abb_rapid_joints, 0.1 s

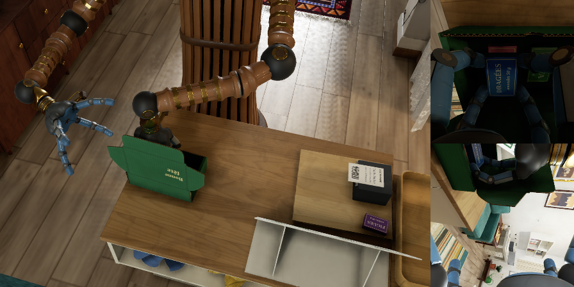R joints 70 45 -74 87 113 -65 -29, 749 -262 1025, 37 90 -24, 72 -11 69, 195, tips 0 -137 159, 138 0 162, 0 137 162, -138 0 161. L joints 12 73 -92 77 74 -85 13, 717 -71 915, 0 1 -100, -60 80 1, 68, tips 0 44 177, 44 -2 178, 2 -44 178, -43 2 177. Torso joints 401. Base. Camera 1537 283 2119, -61 -11 -78, -19 98 1
T_ROB_R: MoveAbsJ [70.2,44.7,-74.4,86.6,113.2,-65.0,-28.9], vmax, fine, tool0;
T_ROB_R: g_MoveTo 195.4;
T_ROB_R: Set_thumb [0.0,-136.6,159.0];
T_ROB_R: Set_index [137.7,0.3,162.0];
T_ROB_R: Set_middle [0.2,137.0,162.2];
T_ROB_R: Set_ring [-138.3,0.0,161.5];
T_ROB_L: MoveAbsJ [11.6,73.4,-91.5,76.5,74.0,-85.0,13.0], vmax, fine, tool0;
T_ROB_L: g_MoveTo 67.6;
T_ROB_L: Set_thumb [0.0,43.7,177.3];
T_ROB_L: Set_index [44.4,-2.4,177.7];
T_ROB_L: Set_middle [2.4,-43.5,177.9];
T_ROB_L: Set_ring [-42.9,1.9,177.3];
Set_torso [401.0];
Set_base [0.0,0.0,0.0];

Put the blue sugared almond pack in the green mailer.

T_ROB_R: MoveAbsJ [70.2,44.6,-74.4,86.6,113.3,-65.1,-29.0], vmax, fine, tool0;
T_ROB_R: Set_index [138.1,0.2,161.7];
T_ROB_R: Set_middle [0.1,137.9,161.4];
T_ROB_R: Set_ring [-138.1,0.0,161.9];
T_ROB_L: MoveAbsJ [11.3,72.3,-91.9,75.4,72.9,-83.9,12.4], vmax, fine, tool0;
T_ROB_L: g_MoveTo 52.4;
T_ROB_L: Set_thumb [1.0,36.7,175.3];
T_ROB_L: Set_index [33.3,7.4,173.6];
T_ROB_L: Set_middle [-7.0,-35.1,174.8];
T_ROB_L: Set_ring [-33.8,-7.7,174.2];
